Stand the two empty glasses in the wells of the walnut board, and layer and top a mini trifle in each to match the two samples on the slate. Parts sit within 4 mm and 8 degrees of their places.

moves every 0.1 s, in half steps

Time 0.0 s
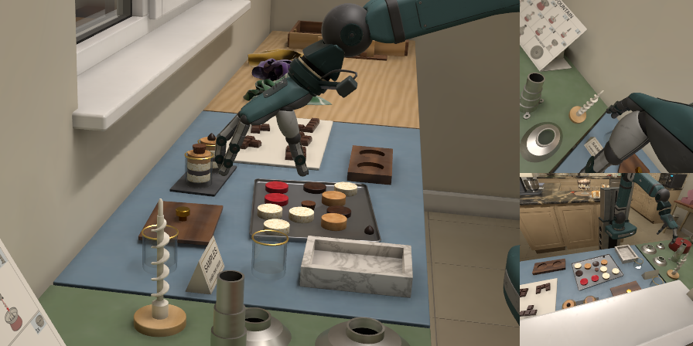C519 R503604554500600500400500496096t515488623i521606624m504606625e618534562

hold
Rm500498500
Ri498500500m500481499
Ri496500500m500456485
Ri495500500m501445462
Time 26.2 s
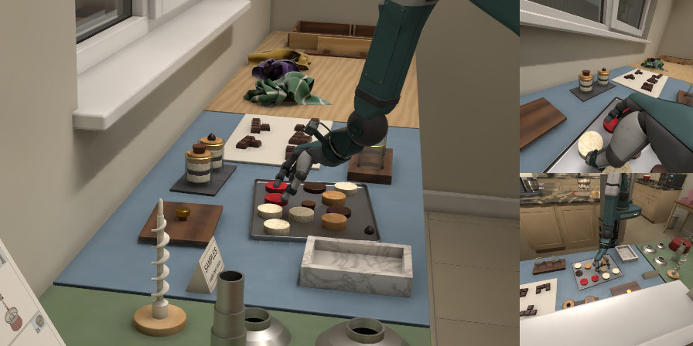C519 R515651655445583490482500598039t515509625i515584626m506544575e575525612

R496528496500500500500
R498508498500500500500
hold
hold
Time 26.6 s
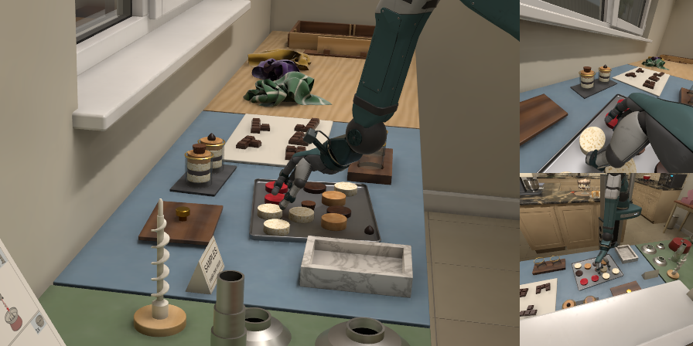C519 R514653655445583490481500598039t515509625i515584626m506544575e573528613

R486508499500498500500
R472516495500496500500
R478522495500496500500
R490524496t500505500i500495500
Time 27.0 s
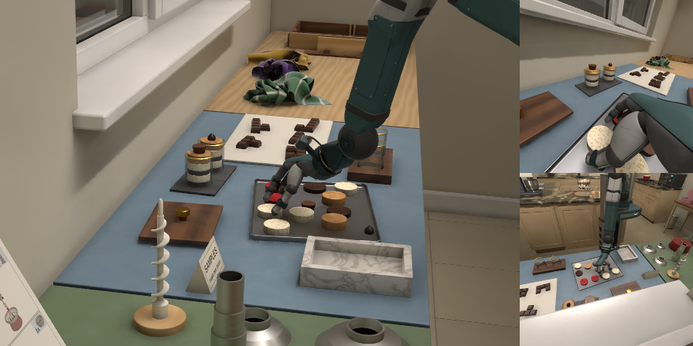C519 R510657654445583488479500598039t515509625i515584626m506544575e571532613

R498518500t500511500i500489500
R500512500i500489500
Rt500509500i500495500
Rt499500499i500497499m500500499
Rt500503499i501494499m500500497
hold
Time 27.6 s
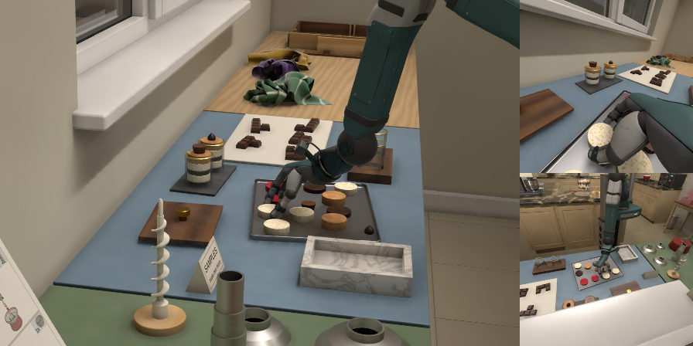C519 R510659654445583488479500598029t515516624i515575625m506544573e570534614

Rt500505499i500493499m500500497
Ri500494499m500500497
Rt500505500m500500497
R500496500m500500497
R500476500
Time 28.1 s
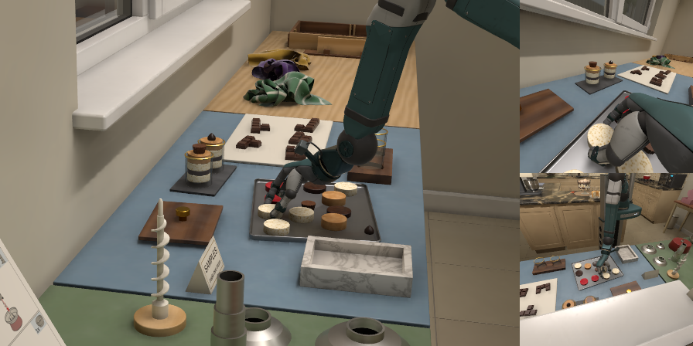C519 R510658654445583488479500598028t516516624i515574625m506544568e570534614

R502450504m500500498
R513418516500504500500
R527398531500508500500
R550406556500514500500t500506499
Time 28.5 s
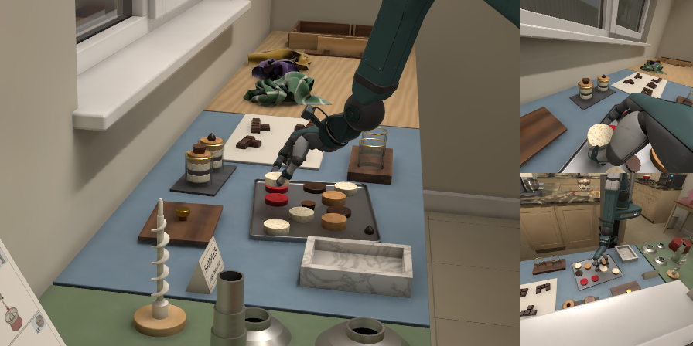C519 R514640659444582491483500599027t516517625i515574625m506544567e577521611

R569432578500520498500
R581458593500524498500
R586478599500524500500
R590492603500526500500
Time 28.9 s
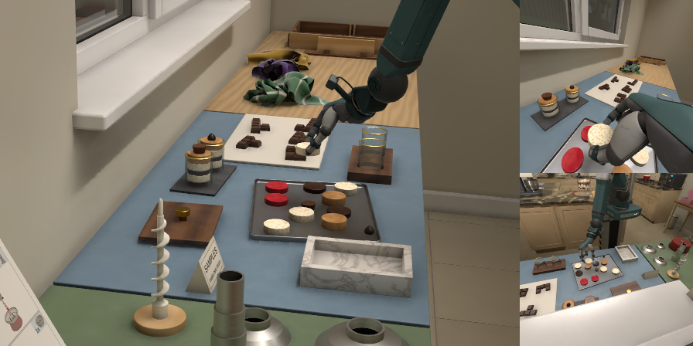C519 R531632679443583500501500600026t516518624i515574625m506544567e588514614

R590498605500526500500
R592500605500524500500
R592502605500524498500
R594500605502522500500
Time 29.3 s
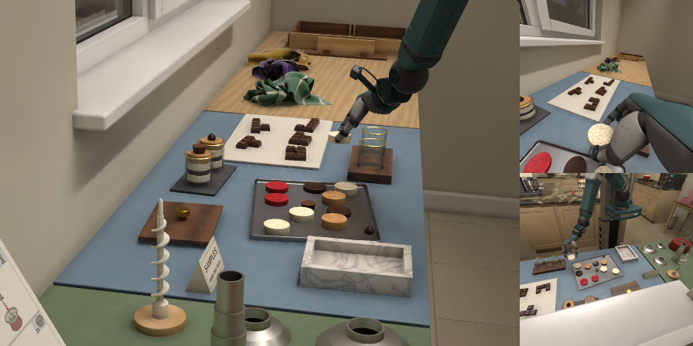C519 R550632702445583510519501598026t516518624i515574625m506544567e597516622

R594502603502522500500
R590506601500520500500i501494500
R581512591500518500500
R558524564502512500500
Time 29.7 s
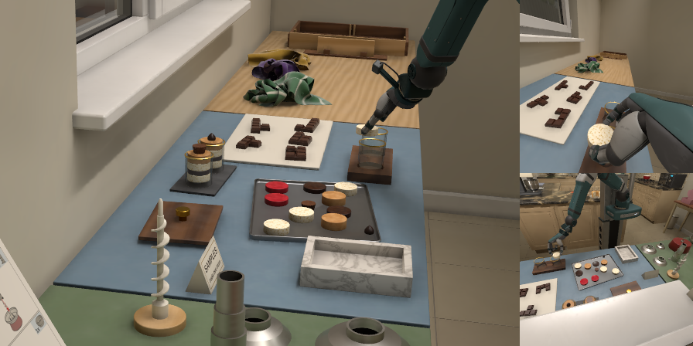C519 R567634722446583518532501595025t516518624i516573626m506544567e605523631

R535534535502506500500
R516524513
R506510504
R502502500500500500500
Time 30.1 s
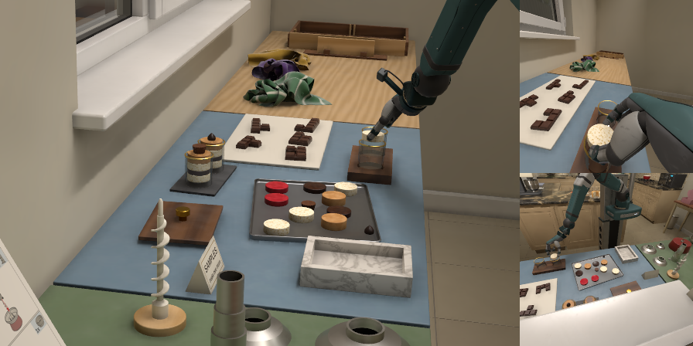C519 R570638725447583519534500594025t516518624i516573626m506544567e607528634

hold
hold
R502504500
R502508500
R500510500
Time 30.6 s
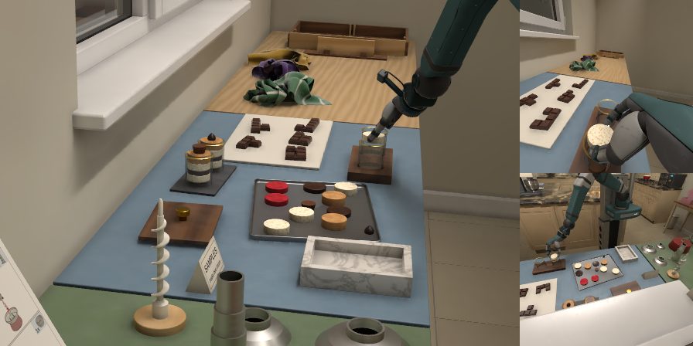C519 R570639725447583519534500594025t516518624i516572626m506544567e607528634

R500510500t500503500i500497499
Rt500501500i500499500
Rt500499500i500501500
Rt500497500i500503500
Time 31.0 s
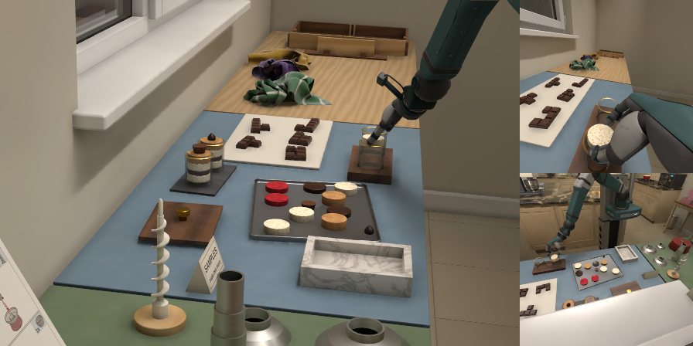C519 R570640725447583519534500594026t515517624i515573626m506544567e606529635

Rt500495500i500505500
Rt500490500i500512500m500500503
Rt500494500i500509500m500500505
Rt500497500m500500506
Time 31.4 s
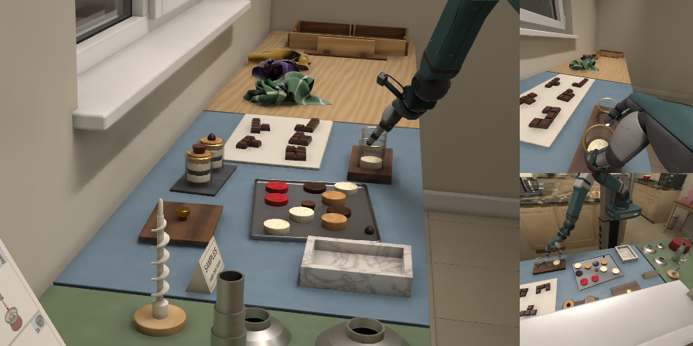C519 R570640725447583519534500594039t515509624i515583626m506543570e606529635

hold
hold
R500496498m500500501
R500480498m500500501
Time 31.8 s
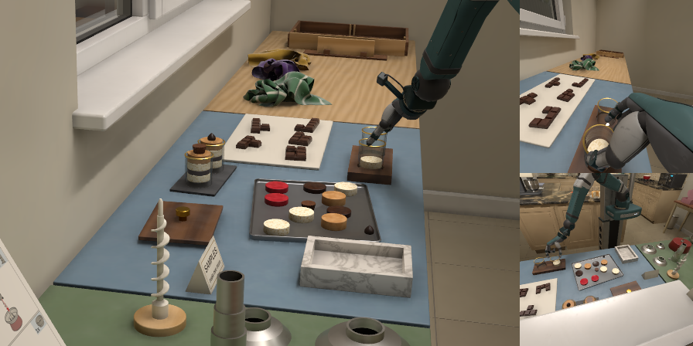C519 R570640725447583519534500594040t515509624i515585626m506544573e606529635

R496462492500496496500
R487458472496484486500
R478466451493472474500
R470480437493464468500
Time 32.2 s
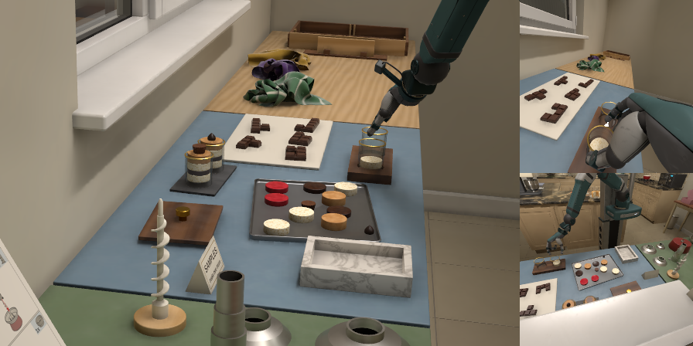C519 R568633719454588512523499597040t515509624i515585626m506544574e606521630

R466490431495456464500
R466496431497452464500
R466498433499452466500
R468500435503452468500
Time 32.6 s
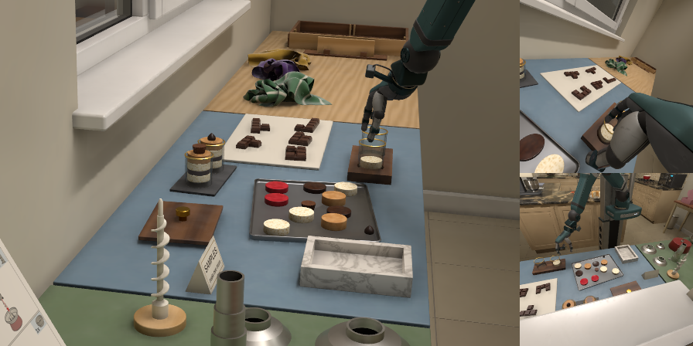C519 R562632704477597498490499599040t515509624i515585626m506544574e603515623

R468498435505450470500
R468498435509448470500
R470500435511448472500
R470500435513450474500
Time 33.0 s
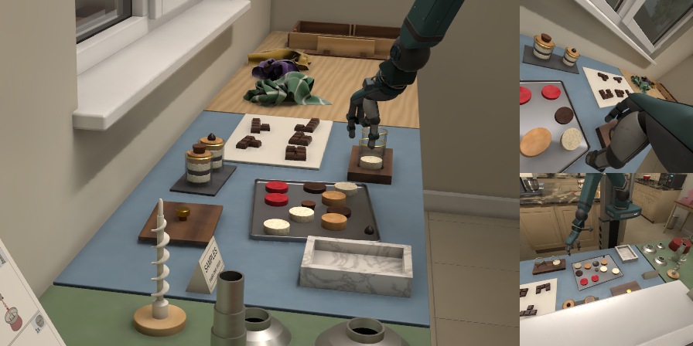C519 R557632690500600501453499588040t515509624i515585626m506544574e600510617

R470500435515450475500
R472502435517450477500
R474506433521450479500
R474510431523450481500
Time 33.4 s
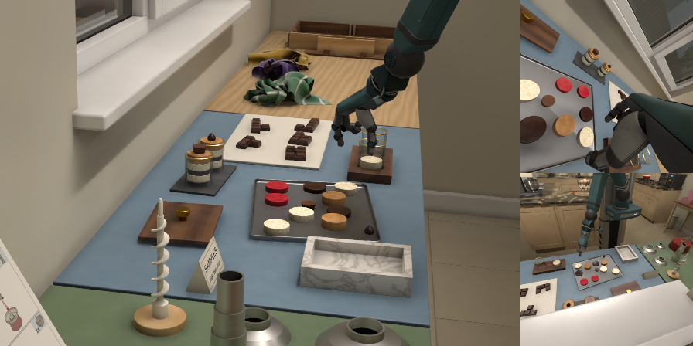C519 R552632677514597518423499564040t515509624i515585626m506544574e596507611

R473516427525450483500
R473524425527452485500
R473536425530452487500
R475562427530456489500
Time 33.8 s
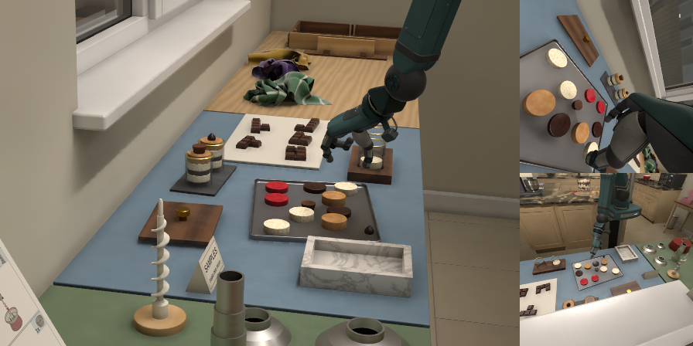C519 R547637662514589543405499532040t515509624i515585626m506544574e590507608

R480582435526464493500
R487576458516478497500
R493558480506490498500
R498532494
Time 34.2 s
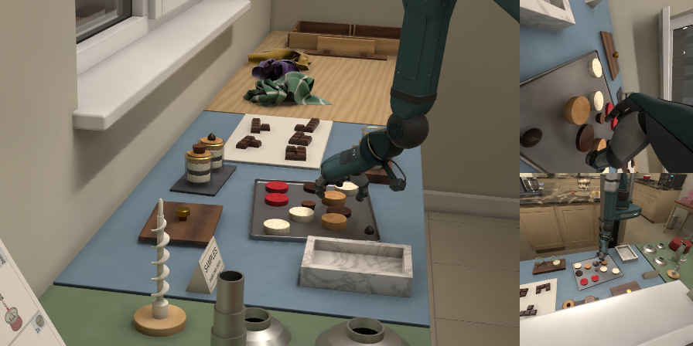C519 R544652654508582557401500514040t515509624i515585626m506544574e579519612

R498510498
R498500498500500502500
hold
hold
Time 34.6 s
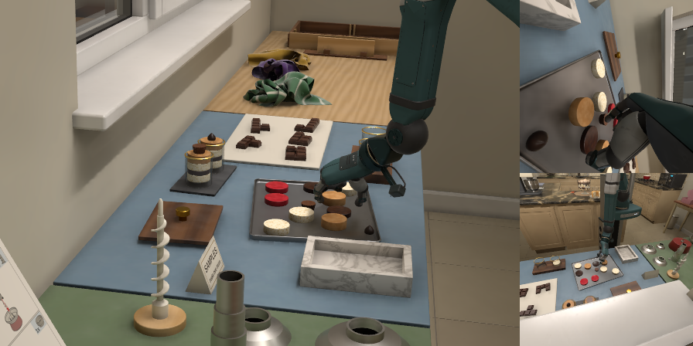C519 R544653653508582557401500514040t515509624i515585626m506544574e579521613

R503512516500502500500
R503524530500506500500
R503528526
R502526512t500506500i500495500
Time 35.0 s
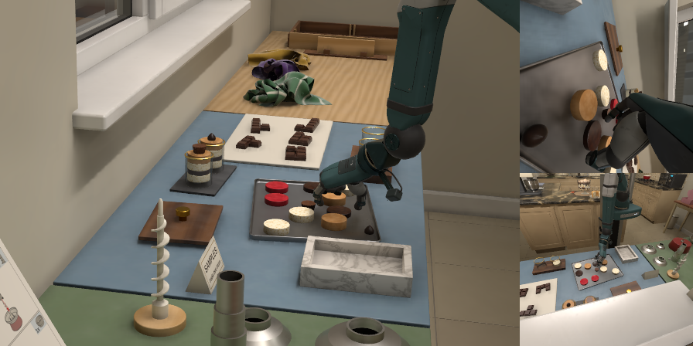C519 R544657658509582556401500516040t515509624i515585626m506544574e578525616

R500518502t500512500i500489500
R500512500i500488500
Rt499500500i500499500
Rt500502499i500497499m500500498
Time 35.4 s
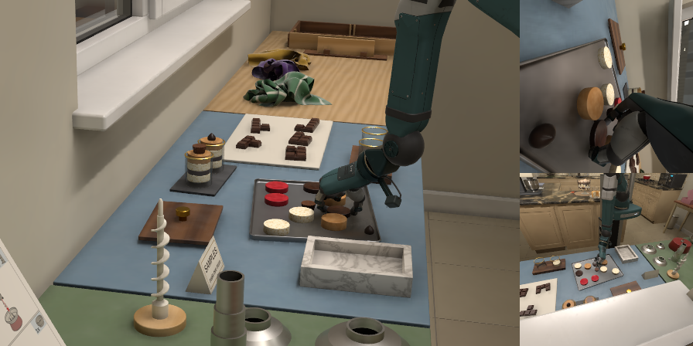C519 R544660658509582557401500517029t515516625i515577626m506544574e577527617

R500502500m500500497
Rt501505499i500494499m500500497
Rt501505500m500500497
Rm500500497
Rt502505500i501495500m500500497
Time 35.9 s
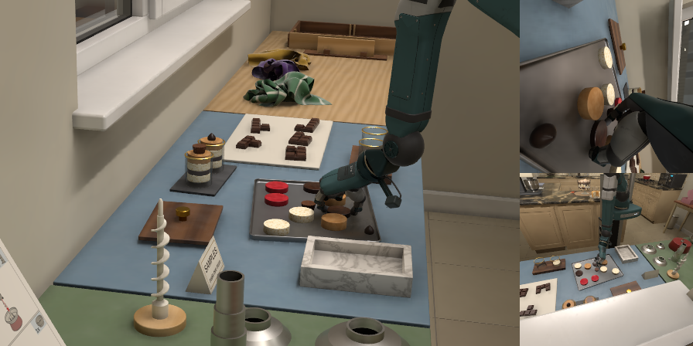C519 R544660658509582557401500517028t514517624i515576625m506544569e577528617

R500496500m500500497
R500478500
R500454502
R504422514500504500500
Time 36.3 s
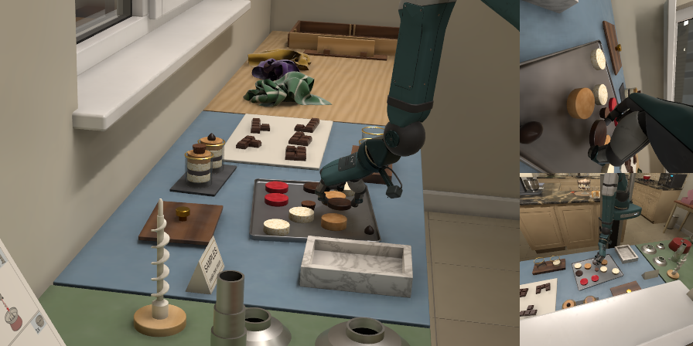C519 R544653658510582557401500517028t516517624i515576625m506544567e579523615

R511402532500508500500t499505500
R522404561500512500500
R531422587500518500500
R538448609500520500500
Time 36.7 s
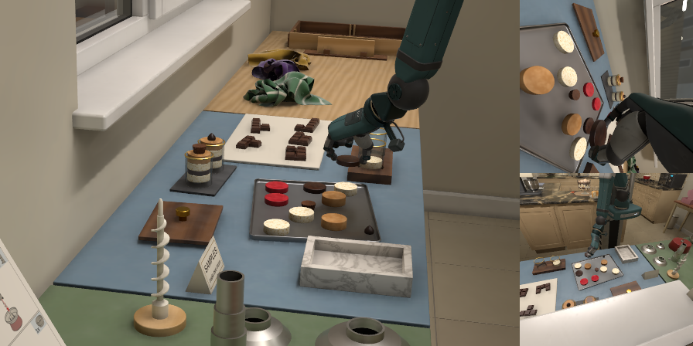C519 R550635673515582555404500527028t515517625i515576625m506544567e590509611

R542470619500522498500
R544486622500520500500
R546494624500520500500
R546500624500518500500
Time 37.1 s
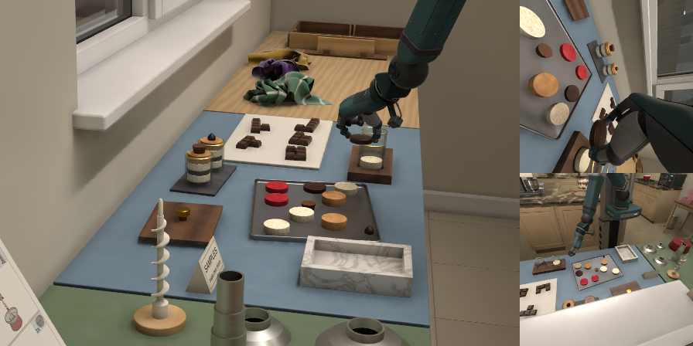C519 R559632699524582552409500541028t515517625i515576625m506544567e597512618

R546502622502518500500
R544510614502516500500
R538520601502512500500
R524534567502508500500
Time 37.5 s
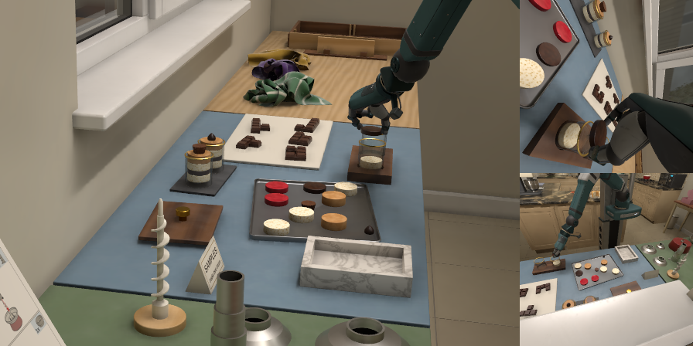C519 R567635722529582549414500551028t515517625i515576625m506544567e601522628

R513540534
R504528510
hold
hold
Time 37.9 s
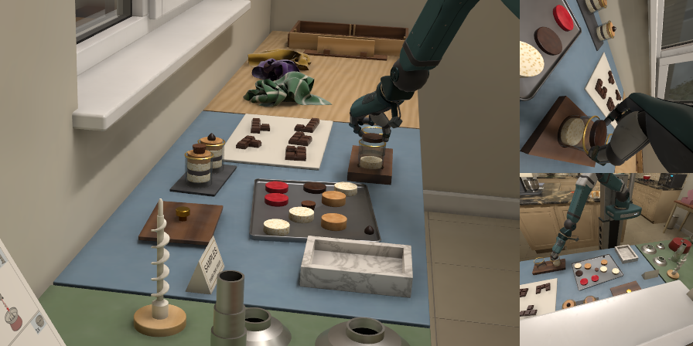C519 R568639724530582549414500551028t515517625i515576625m506544567e601528632

hold
R500502498500500500500
hold
R502502500
R500504500t501504500i500497500
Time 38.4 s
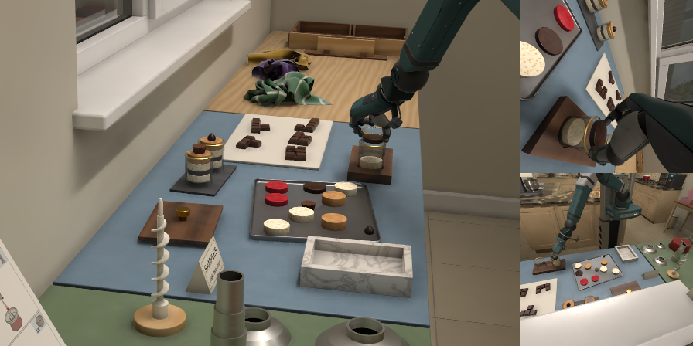C519 R568640724530582549414500551028t515517625i515576625m506544567e601528632

Rt500501500i500499500
Rt500499500i500501500
Rt500497500i500503500
Rt500495500i500505500
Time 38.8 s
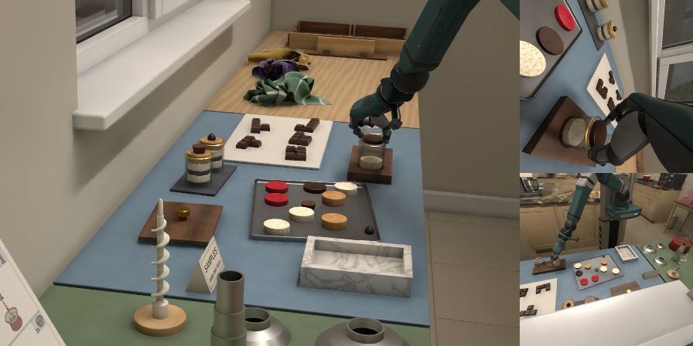C519 R568640724530582549414500551030t515515625i515578626m506544567e601528632

Rt500493500i500507500m500500503
Rm500500505
Rt500497500m500500506
R500496500
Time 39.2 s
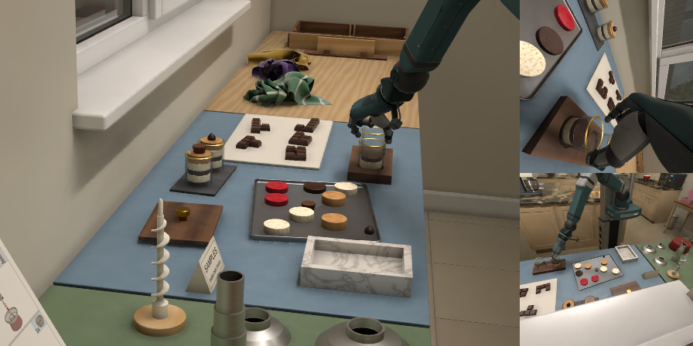C519 R568640724530582549414500551040t515509625i515584626m506543571e601528632

R500480498498502502500
R500462494494504504500m500500501
R496460486486512508500m500500501
R491470476477520515500
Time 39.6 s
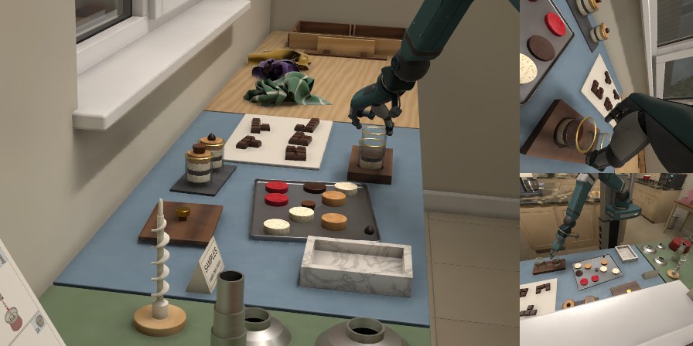C519 R568634722529585544417500555040t515509625i515584626m506543574e601524630

R487482470471530523500
R487490466469538527500
R487492464469542529500
R489496464473544531500
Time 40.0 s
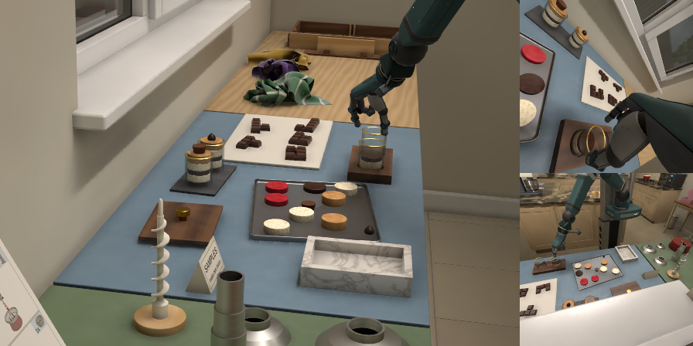C519 R565632714519597517434500575040t515509625i515584626m506544574e601519627

R489498466477546533500
R491500466479548533500
R491500466483546533500
R491502464487546534500
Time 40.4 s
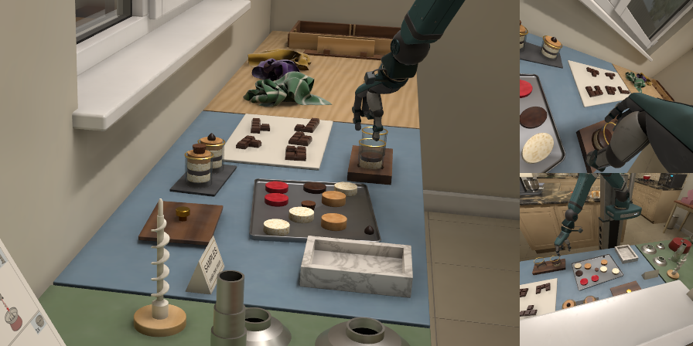C519 R562632706497600499464500593040t515509625i515584626m506544574e602516624

R493508462491546536500
R493512460493546538500
R490522456495544540500
R490536454500540542500
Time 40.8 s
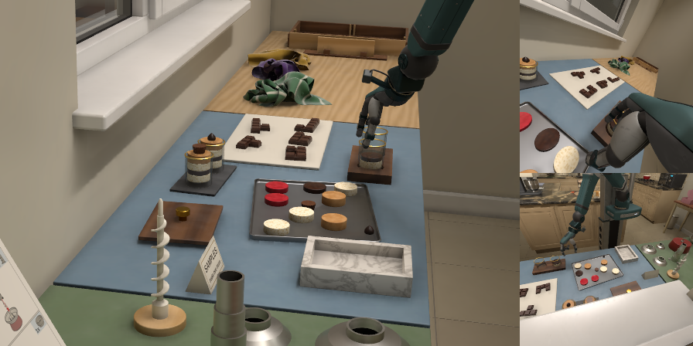C519 R559634698468595499497500600040t515509625i515584626m506543574e601514622

R490562454502534542500
R491584460503528538500
R493582474503516524500
R498562488502506510500
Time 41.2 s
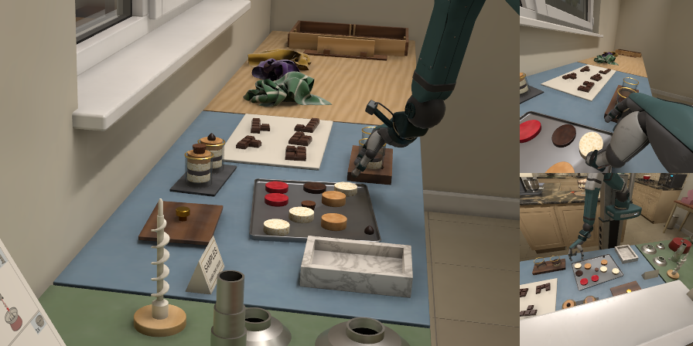C519 R556649690446583510518500598040t515509625i515584626m506544574e596524628

R500532496
hold
hold
hold
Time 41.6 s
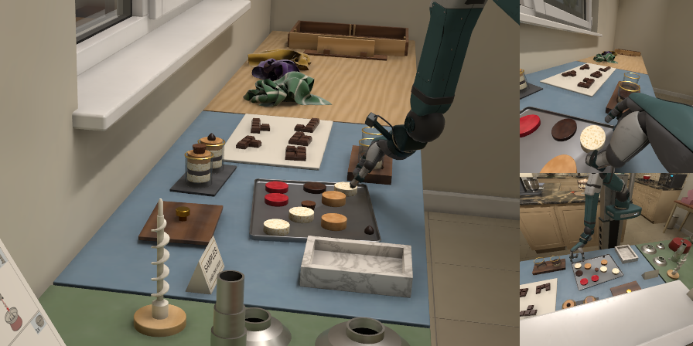C519 R556653689445583510518500598040t515509625i515584626m506544574e595528630

R486506504500498500500
R472514507500496500500
R476522505
R488524500t500504500i500495500
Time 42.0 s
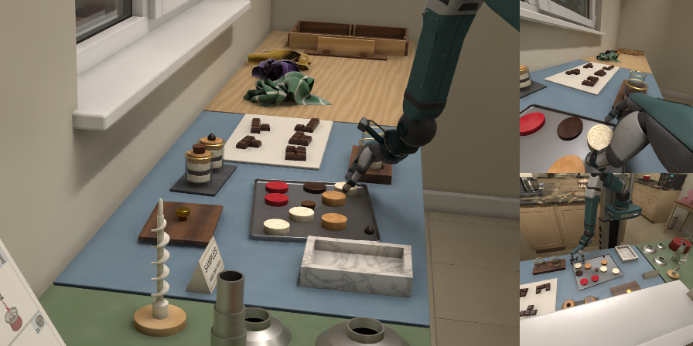C519 R552656690445583509516500599040t515509625i515584626m506543574e593531631

R496518500t500510500i500489500
R500512500500500500500t500510500i500489500
Rt500510500i500495500
Rt500499499
R500502500t500502499i500494499m500500498
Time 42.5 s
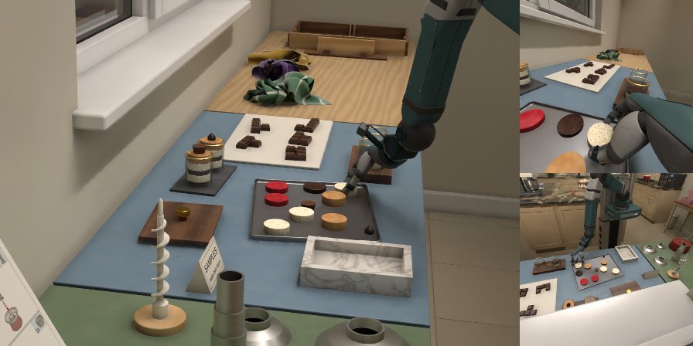C519 R552659690444583509516500599029t515516625i515577626m506543574e593534632

Rm500500497
Rt500505500i500493499m500500497
Rt500506499i501494499m500500497
Rm500500497
R500496500m500500497
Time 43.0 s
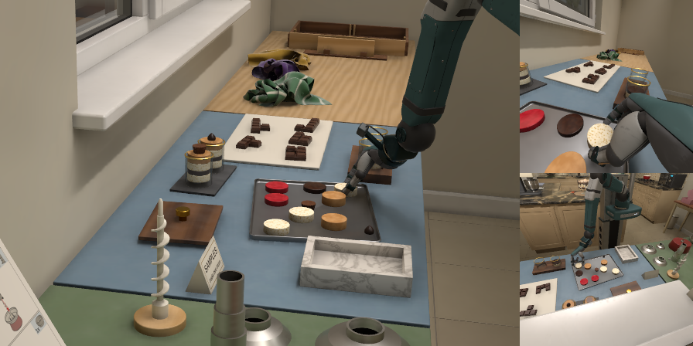C519 R552659690444583509516500599028t515516624i515574625m506544569e593534632

R500480500m500500497
R500456502
R504426508500502500500
R511402518500504500500
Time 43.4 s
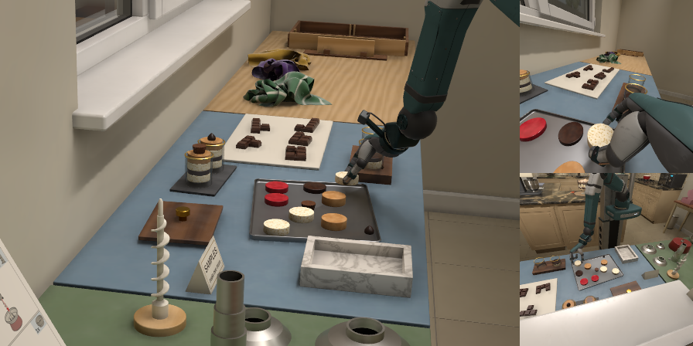C519 R552650691444583509517500599027t515517624i515573625m506544567e595526628

R521402541500508500500
R534418567500510500500
R545450590500514498500
R554478602500516500500
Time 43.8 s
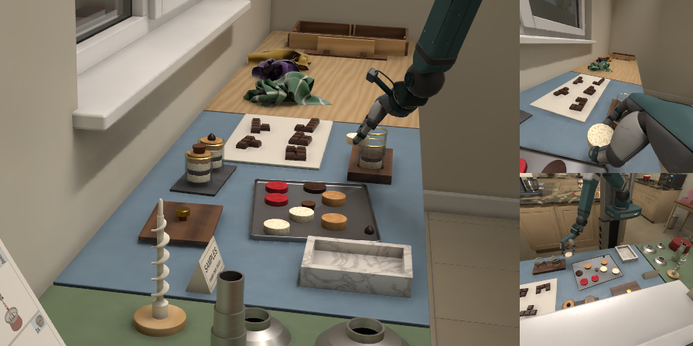C519 R558633702445583513523500597026t515517624i516573625m506544567e602517625

R556500600500516500500
R551514590500514500500
R536526563
R521532533502504500500
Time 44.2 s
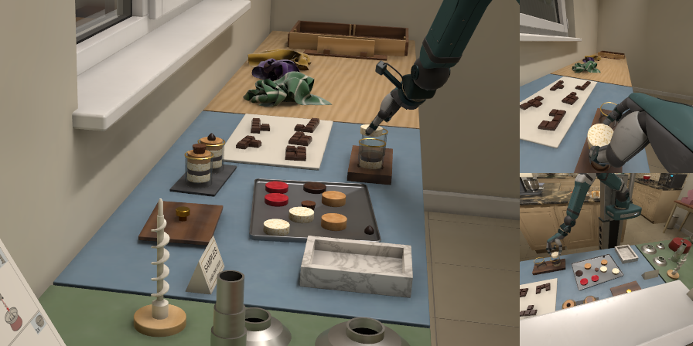C519 R568635723447583518533501594026t515517624i516573625m506544567e606525632

R510522512502502500500
hold
R502502500
hold
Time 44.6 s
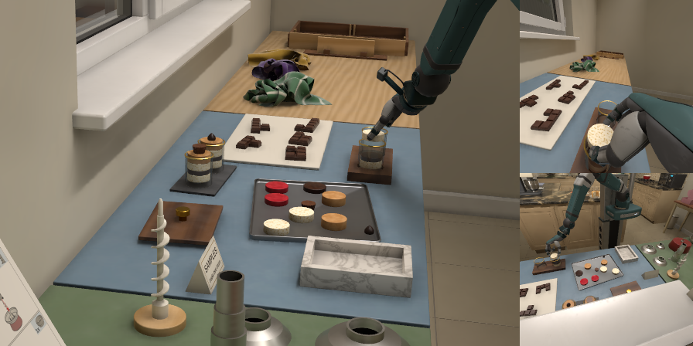C519 R570638725447583519534500594026t515517624i516573625m506544567e607527634

hold
hold
R502504500
R502510502t501505500
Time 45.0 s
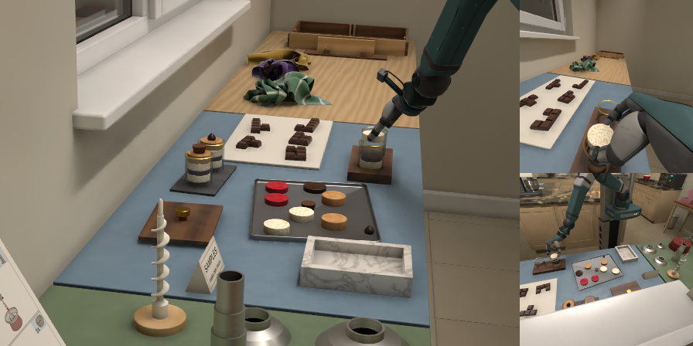C519 R570638725447583519534500594026t515517624i516572625m506544567e607528634

R500512502
R500510500t501504500
Rt500501500i500499500
R500502500t500498500i500501500
